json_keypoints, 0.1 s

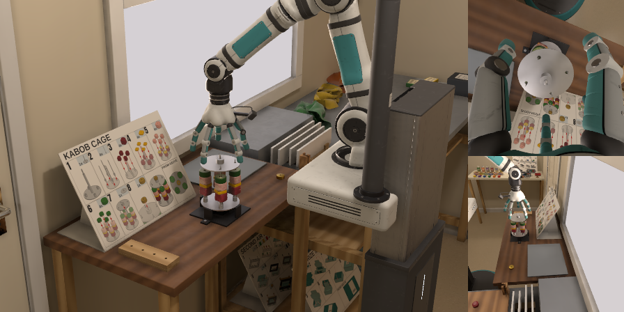R 469 77 1073, 0 0 -100, 57 82 0, 150, tips 0 -85 149, 89 -29 145, 48 67 150, -48 67 150, -89 -29 145. Base. Camera -640 1687 1918, 50 -76 -41, -84 -55 0
{"arm": {"points": [469.4, 77.2, 1192.9, 420.5, 7.6, 1072.8, 518.2, 147.2, 1073.0], "thumb": [0.0, -84.7, 149.1], "index": [88.6, -28.8, 145.4], "middle": [48.1, 66.8, 149.7], "ring": [-48.5, 66.9, 149.5], "little": [-88.6, -28.6, 145.1]}, "base": [0.0, 0.0, 0.000]}

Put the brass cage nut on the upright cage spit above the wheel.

{"arm": {"points": [469.5, 77.3, 1192.9, 418.3, 4.5, 1072.8, 520.5, 150.4, 1073.0], "thumb": [0.0, -90.3, 146.8], "index": [85.2, -28.0, 146.7], "middle": [52.7, 73.1, 146.6], "ring": [-52.7, 73.0, 146.4], "little": [-85.5, -27.6, 146.4]}}
